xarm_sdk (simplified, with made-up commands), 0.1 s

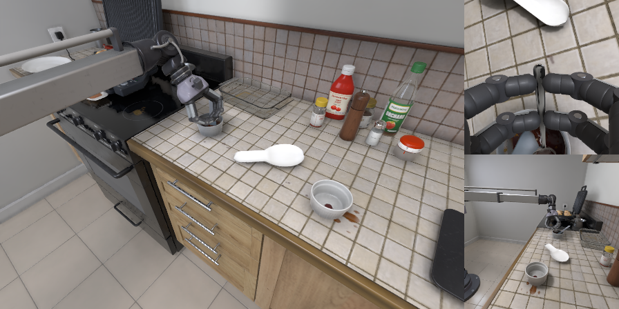R 1160 87 85, 21 -52 -82, -95 7 -29, 4, tips 18 -11 131, 18 9 131, -18 9 131, -18 -9 130. Camera 762 -383 476, 54 53 -66, 69 -72 -2
arm.set_servo_cartesian([1159.9, 86.6, 84.9, -160.5, -29.0, -104.0])
arm.set_gripper_position(24)
arm.move_thumb(18.3, -10.9, 130.7)
arm.move_index(18.4, 8.6, 130.9)
arm.move_middle(-18.4, 8.6, 130.7)
arm.move_ring(-18.4, -9.1, 130.2)

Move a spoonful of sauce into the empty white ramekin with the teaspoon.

arm.set_servo_cartesian([1160.0, 86.6, 63.8, -160.5, -29.0, -104.1])
arm.set_gripper_position(0)
arm.move_thumb(18.3, -9.1, 130.2)
arm.move_index(18.4, 3.3, 127.8)
arm.move_middle(-18.4, 4.9, 128.9)
arm.move_ring(-18.4, -2.2, 125.5)
